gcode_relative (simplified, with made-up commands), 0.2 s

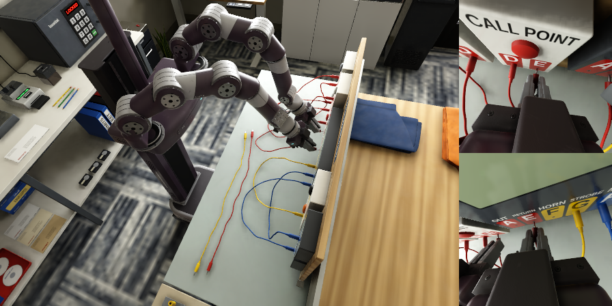R 607 79 120, 64 12 -76, -1 -99 -16, 11. L 606 208 81, 64 -1 -77, 0 -100 1, 11. Base. Camera 611 -561 1031, -29 47 -84, 92 36 -12

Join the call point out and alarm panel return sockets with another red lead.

T1 G91 G1 X4.3 Y-0.3 Z0.7 A0.0 B0.0 C0.0 S0.5
T2 G91 G1 X3.6 Y-0.7 Z0.5 A0.0 B0.0 C0.0 S0.0
